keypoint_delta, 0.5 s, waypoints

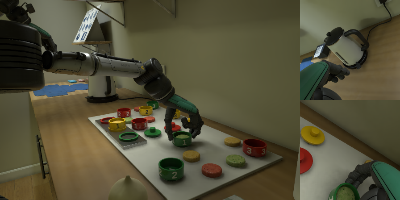R 86 266 630, 0 100 -1, 96 0 29, 52, tips 15 12 124, 24 78 125, 6 79 125, -10 40 66, -22 39 59. L -445 33 965, 0 100 0, -51 0 -86, 96, tips 15 12 123, 21 -106 124, 4 -106 125, -13 -107 122, -28 -104 102. Base. Camera 305, -1 24 97, 100 4 0

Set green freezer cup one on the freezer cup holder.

R496486501519500504484500494t504548485i498475495m499476493r500500495l501501495 L501500500 B500499500
